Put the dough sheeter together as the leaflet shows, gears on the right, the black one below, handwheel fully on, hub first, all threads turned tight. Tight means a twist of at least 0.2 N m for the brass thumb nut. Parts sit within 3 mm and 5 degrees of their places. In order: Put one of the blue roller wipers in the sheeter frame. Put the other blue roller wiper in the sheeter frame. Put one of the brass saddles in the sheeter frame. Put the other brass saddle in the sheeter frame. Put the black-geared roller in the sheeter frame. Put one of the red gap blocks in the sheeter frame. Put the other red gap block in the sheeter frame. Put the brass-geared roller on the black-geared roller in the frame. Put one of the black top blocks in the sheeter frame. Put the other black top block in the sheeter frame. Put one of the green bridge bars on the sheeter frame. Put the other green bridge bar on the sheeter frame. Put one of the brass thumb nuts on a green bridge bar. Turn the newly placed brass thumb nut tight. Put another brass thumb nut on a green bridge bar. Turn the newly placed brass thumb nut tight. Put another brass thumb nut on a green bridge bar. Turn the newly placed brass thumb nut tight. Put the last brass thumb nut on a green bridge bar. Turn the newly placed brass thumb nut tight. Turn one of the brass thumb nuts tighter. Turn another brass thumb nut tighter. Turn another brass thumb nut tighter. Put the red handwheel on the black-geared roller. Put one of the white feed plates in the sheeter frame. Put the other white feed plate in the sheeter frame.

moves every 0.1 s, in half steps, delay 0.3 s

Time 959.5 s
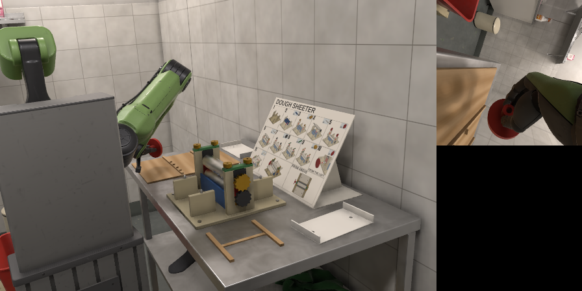C516 R426610630554532578417500556017t515531624i523562625m505564625r490544555e464533571

R502504498
R502518498e500518500
R502534500t499516495i499492498e504536499
R504542499e504546499
R503538497e502540500
R502526498e500528500
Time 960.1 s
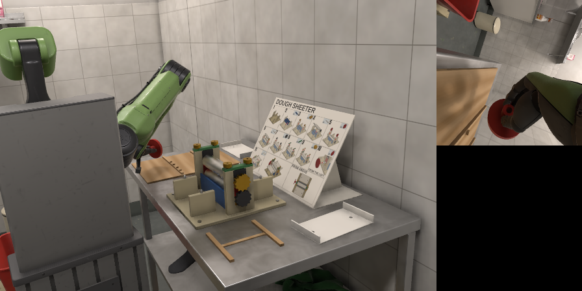C516 R426611630554532578417500557017t515531624i523562625m505564625r490544555e463534571

R502510498
hold
hold
Rt501517495
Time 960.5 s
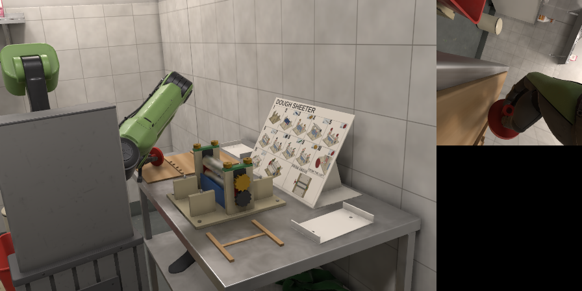C516 R426620630554532578417500556017t513531624i523562625m505564625r490544555e464543571

hold
Rt501514496i500494498m500492497
Rt501510497i500496498m501494497
Rt501507498i500497499m501495498
Rt501506499i499498500m500496498
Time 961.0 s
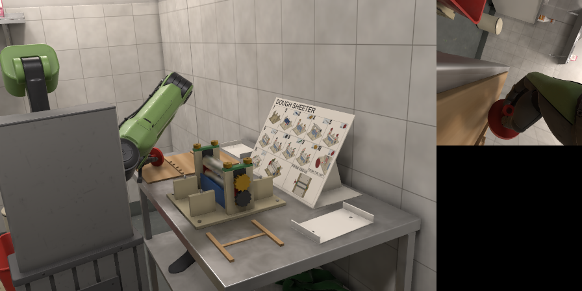C516 R426620630554532578418500557017t513531624i523562625m505564625r490544555e464543571

Rt501505499i500499500
Rm500497499r500499501
Rt500505499r500499502
Rt500504499i499499500
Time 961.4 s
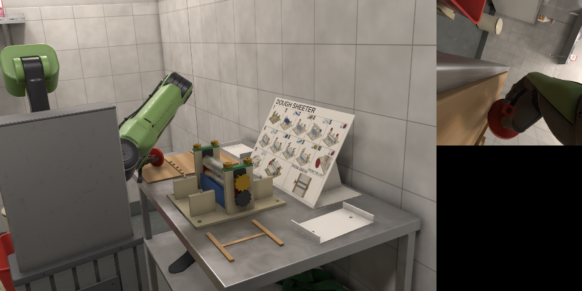C516 R426620630554532578418500557018t514530624i524562625m506564624r490544555e464543571

Rm500498499r500499502
Rt500503500i499500500m500498500r500499502
Rm500499500r500499502
Rt501502500r500499502
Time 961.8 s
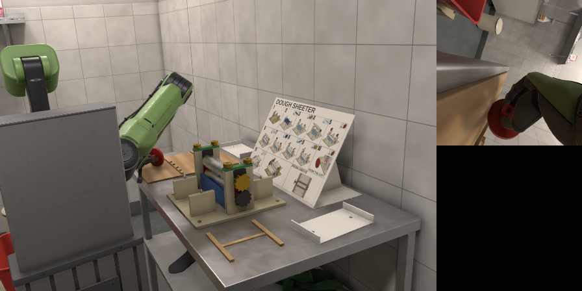C516 R426620630554532578418500557019t515529624i524562625m506565625r490543557e464543571

Rr500499502
Rr500500503
Rt500501499m500499500r500500502
Rr500500502
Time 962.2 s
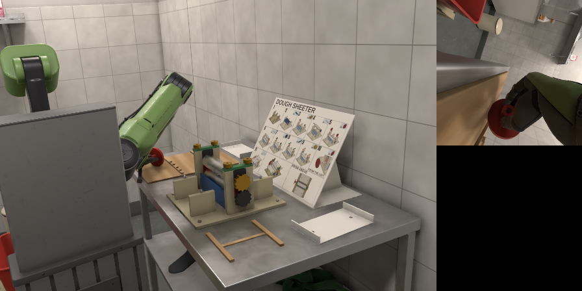C516 R426620630554532578418500557020t514529625i523563625m506565625r490541560e464543571

hold
hold
hold
Rt500501500i501500500m500499500
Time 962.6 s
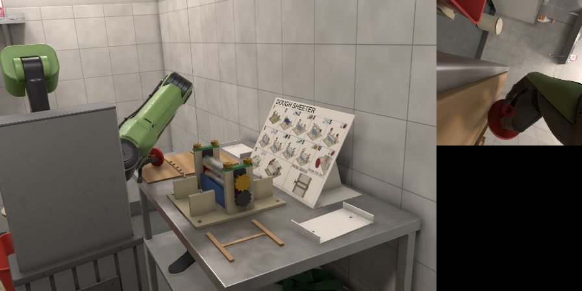C516 R426620630554532578418500557021t515529624i523563625m506565625r490541563e464543571

Rt500499500i500501500m500501500
Rt500497500i500503500m500503500
Rt500496500i499504500m500504500
Rt500494500i500507500m500506500
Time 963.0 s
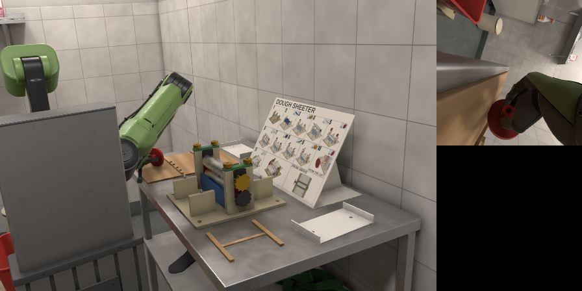C516 R426620630554532578418500557021t515529624i524563625m506565625r490541563e464543571

Rt500494500i500507500m500506500r500500501
Rm500504500r500499502
Ri500503500r500499502
Rr500500502
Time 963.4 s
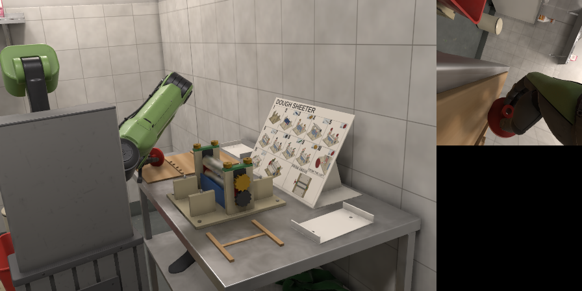C516 R426620630554532578418500557032t514523624i523569625m506571625r490541563e464543571

hold
Rr500500501
R499500496
R498498492
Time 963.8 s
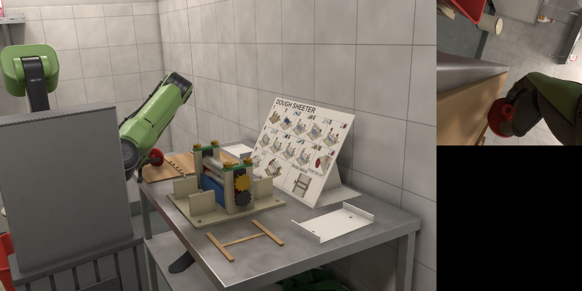C516 R426620630554532578418500557038t514520624i524573625m506574625r490540565e464543571

R496496489
R495496487500498502500
R496496489
R498498492
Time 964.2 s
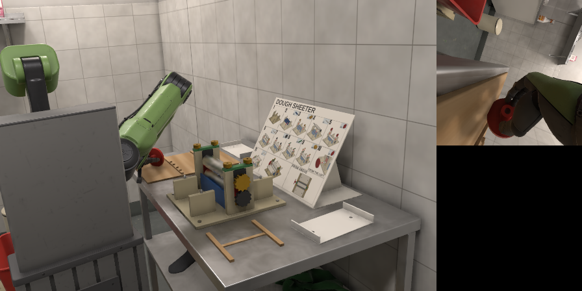C516 R425619629553531579417500556038t514520624i524573625m506574625r490540566e464543571

R501500496502500500500
R502500498
hold
R502498500
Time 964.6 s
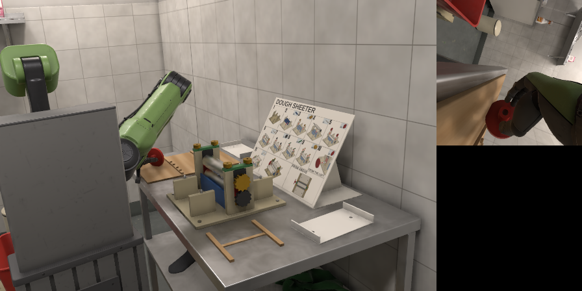C516 R425619628553532579417499556038t514520624i524573625m506574625r490540566e463542571

R502488500e498488500
R502472498e498472500
R502456498e503460497
R502448498e511458494
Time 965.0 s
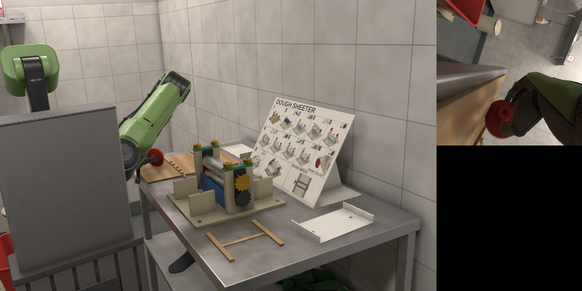C516 R425618628553531579417499556038t514520624i524573625m506574625r490540566e463541571

R502452498e505458497
R502456498e500458500
R500458498e496456501
R500462498e493458504
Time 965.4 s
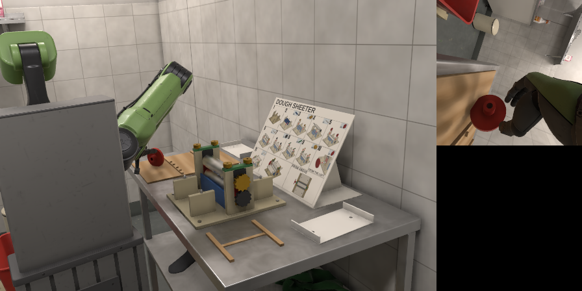C516 R425608628552531579417499555038t514520624i524573625m506574625r490540566e465535570

R500472498e482460510
R502486498e483476508
hold
hold
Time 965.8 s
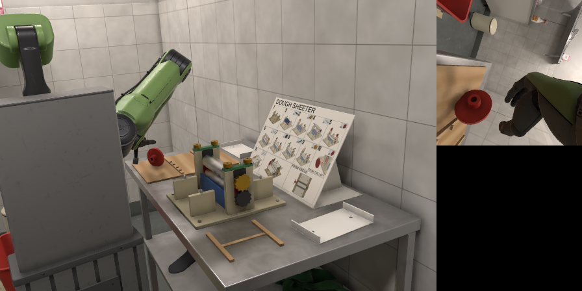C516 R424599628553531579417499555038t514520624i524573625m506574625r490540566e463523570

hold
hold
hold
Rt501497501i500505501m499496498
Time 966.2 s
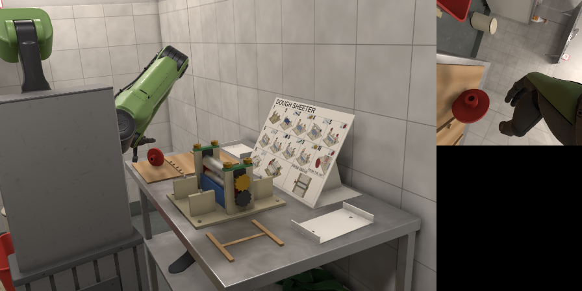C516 R425599628553531579417499556038t514520624i524573625m506574625r490540566e463522571

Rt500487502i497515502m499483487
Rt500476500i495525500m499471467
Rt500473498i493525497m500477459
Rt500480497i494517496m501489466
Rt501490498m501497485
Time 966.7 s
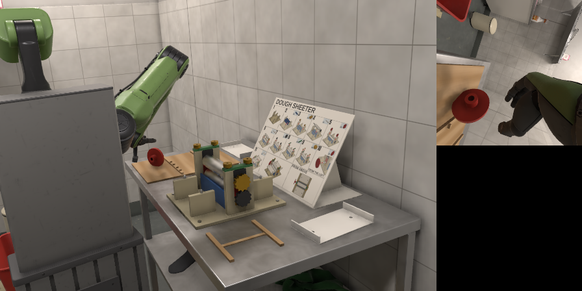C516 R424599628553531579417499556043t515516625i523580627m506567621r490540566e463522571

Rm501499494
Rm500500497
Rm500501497
hold
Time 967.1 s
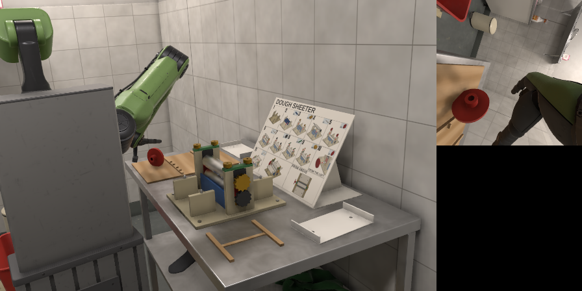C516 R424599628553531579417499556071t515488623i515606623m506543578r490540566e463522571

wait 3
R505504522495500507500t500503501i500496502
R510510545491502516500
R518514566489502525500
R523514577485502528500
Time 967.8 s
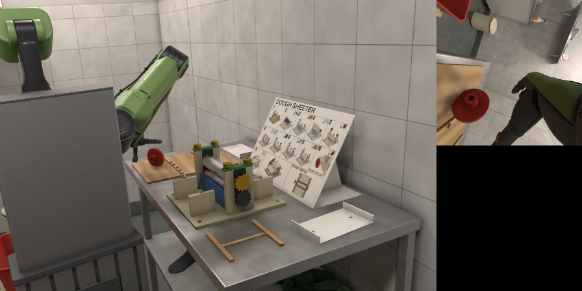C516 R424599628553532579417499556072t515488623i515606623m506544574r490540566e464523570

R524516575482502530500
R522518565480500531500
R517518552477498527500
R510520537475496526500
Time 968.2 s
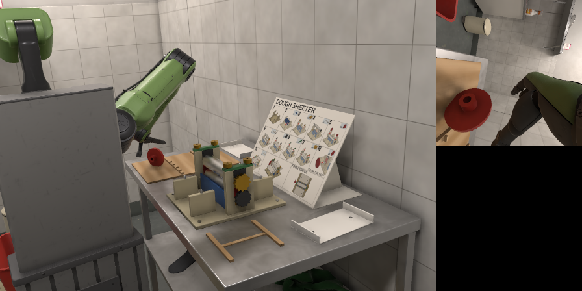C516 R428603643547549574419490558067t516491624i515602625m506544574r490540566e470526569

R503520522473494526500
R501520512470494525500
R499518504470494521500
R498516500469492517500
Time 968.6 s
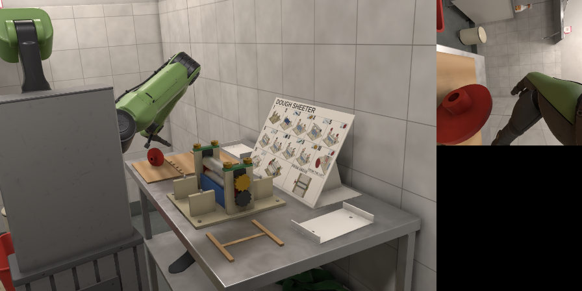C516 R431608653535567565421484559067t516491624i515602625m506544574r490540566e471528569

R497510497468492515500
R498506492466492515500
R499502488466492513500
R503496485466494511500
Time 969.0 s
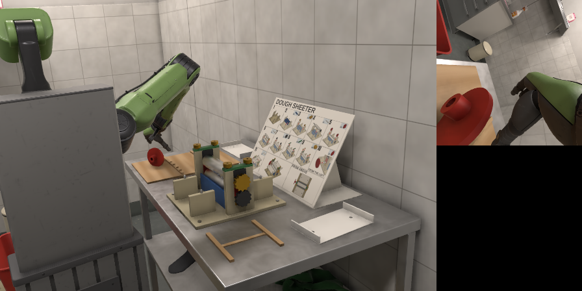C516 R430613655518586547421485559067t516491624i515602625m506544574r490540566e470529570

R507488484466494511500
R510484481465494509500
R511478477464494506500
R509474474464494504500
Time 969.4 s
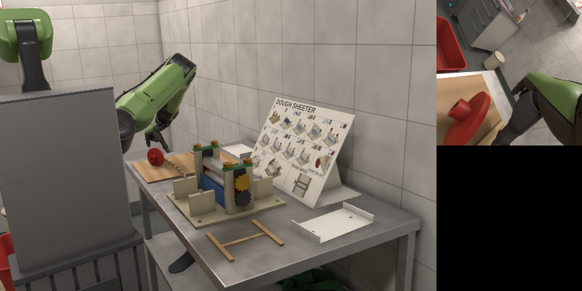C516 R429614653508596527419491558067t516491624i515602625m506544574r490540566e468528571

R504472469464496502500
R498472462464496502500
R493478459467496501500
R491482459473496500500
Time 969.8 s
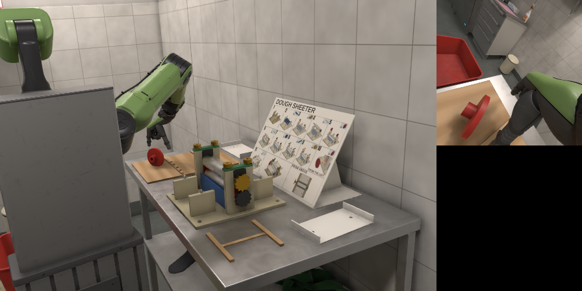C516 R431610648502600500417502555067t515491624i515602625m506544574r490540566e464528573

R493486467480496500500
R497490474485498499500
R499496484492498500500
hold
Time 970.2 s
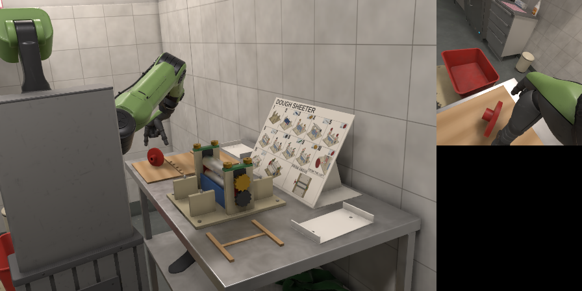C516 R429605639502597474415515550067t515491624i515602625m506544574r490540566e459527575

hold
hold
R501502496
R501516496e500518500
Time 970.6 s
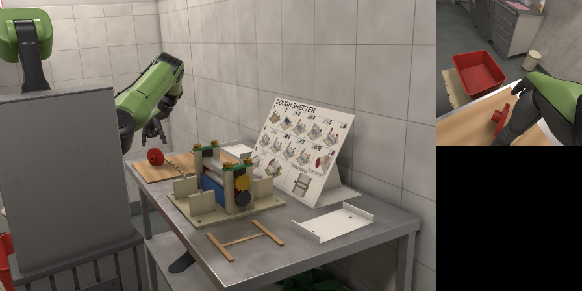C516 R429604636503595469414518548067t515491624i515602625m506544574r490540566e458527575

R501534496e500536500
R502546498e500546500
R502548498e500546500
R501544496e500544500
R501534496e500540500
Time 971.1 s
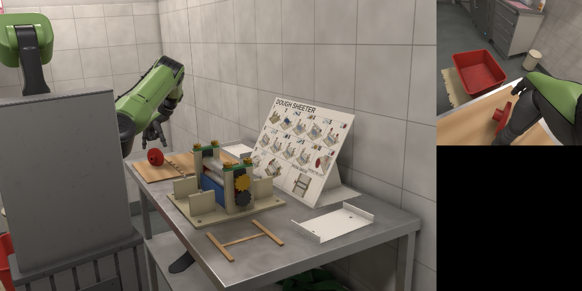C516 R429610636503595469414518548067t515491624i515602625m506544574r490540566e458534575

R502518498e500524500
hold
hold
hold
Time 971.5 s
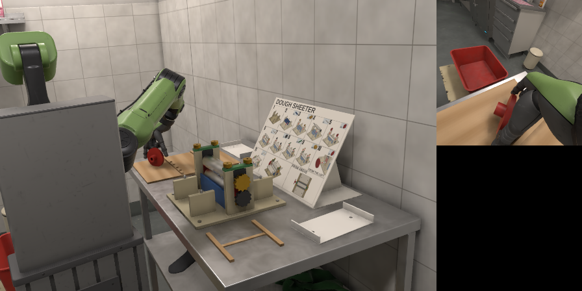C516 R429618636503595469414518548067t515491624i515602625m506544574r490540566e458541575

hold
Rt500501500i500499500
Rt500509500i500490500
Rt500512500i500487500
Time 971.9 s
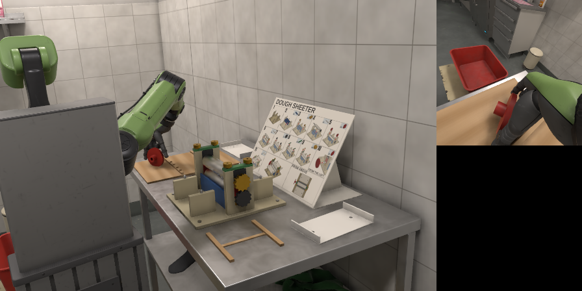C516 R429619636503595470414518548067t515491624i515602625m506544574r490540566e458542575

Rt500512500i500489500
Rt499504500i500496500
Rt500509501i501491501m500500498r500500498
Rt500516501i501483501m500500497r500500497
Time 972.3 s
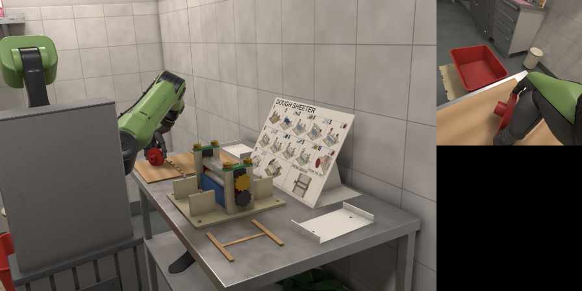C516 R429619636503595470414518548051t516501624i515591625m506544574r490540566e458542575

Rt501520500i501480500m500500497r500500497
Rt501521499i501479499m500500497r500500497
Rm500500497r500500497
Rm500500497r500500497
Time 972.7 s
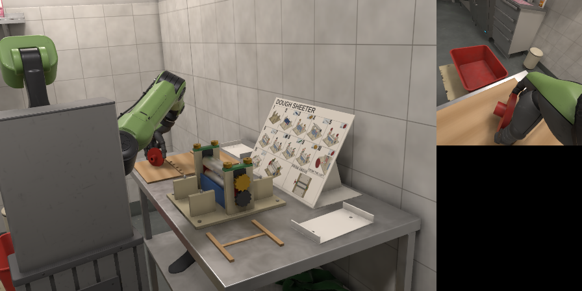C516 R429619636503595470414518548048t515503625i515589626m506544572r490540564e458542575

Rm500500497r500500497
hold
Rm500500497r500501497
R501494496e500494500
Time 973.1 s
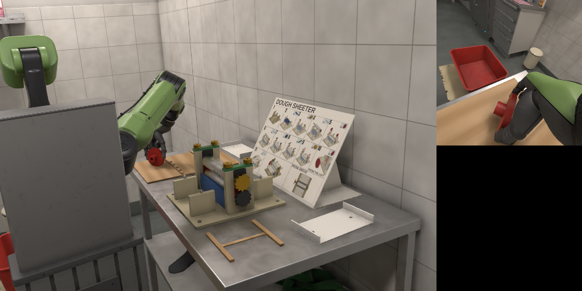C516 R429619636503595470414518548047t516504625i515589626m506544568r490540560e458542575

R501480496m500500497e500480500
R501464496m500501498r500501499e500466500
R501452496e500458500
R501450496e500456500
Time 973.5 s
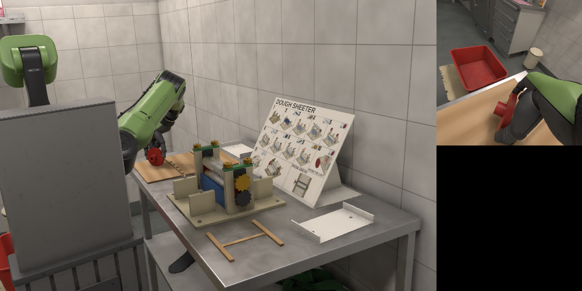C516 R429618636502595469414518548047t515504625i515589626m506544565r490541557e458541575

R501460496m500501499r500501499e500458500
R501476496e500470500
hold
hold
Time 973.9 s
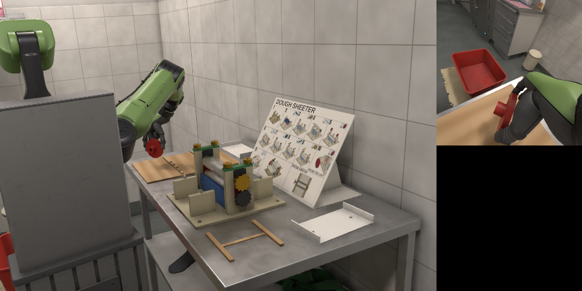C516 R429608636502595470414518548048t515504625i515589626m506545563r490542556e458533575

hold
hold
hold
B498500496
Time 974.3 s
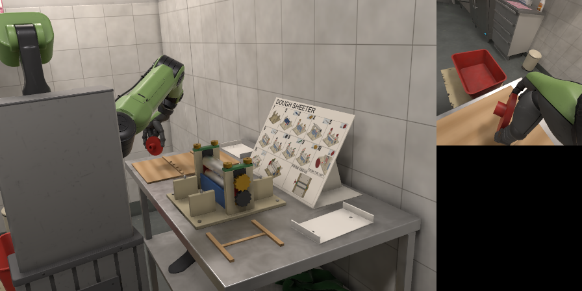C516 R429607636503595470414518548048t515504625i515589626m506546563r490543555e458529575

B493500484
B485500465
R509496492 B478501449
R510494490500502502500 B474501442
B475501445
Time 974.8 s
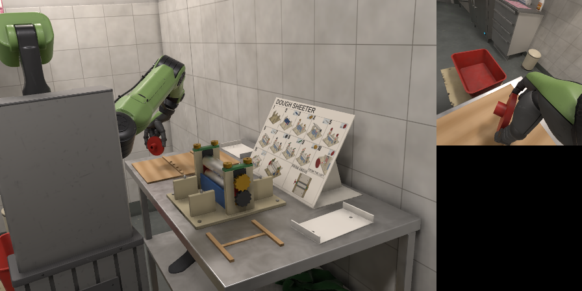C516 R435607634502595469416518551048t515504625i515589626m506546563r490543555e465529570

B479501454
B486501469
R496500499 B494501488
R494500499
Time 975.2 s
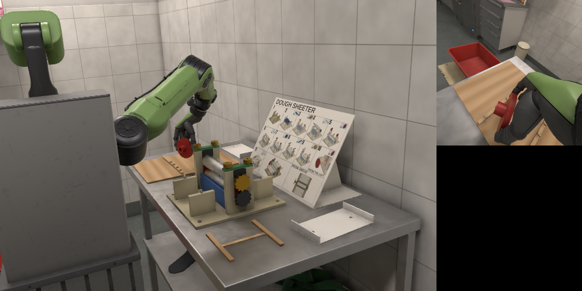C516 R465606618496595470425517563048t515504625i515589626m506546563r490543555e483530553

R494500501500498498500
hold
hold
Rt502519500
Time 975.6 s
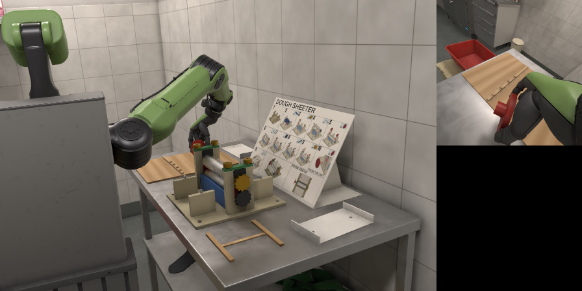C516 R475606611494595470429517568048t515504625i515589626m506546563r490543555e490529545

hold
hold
hold
B500500500
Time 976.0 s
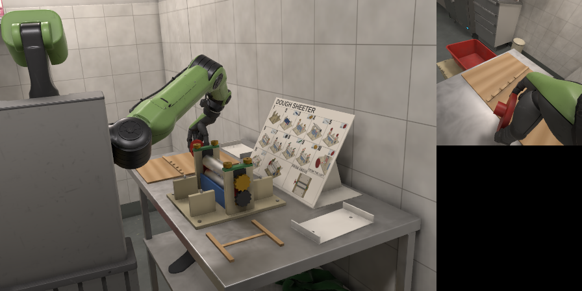C516 R475606612495595470428518567048t516504625i515589626m506546563r490543555e489529546

R501492496
R499478496e500482500
R499464496e500464500
R499458494e500456500
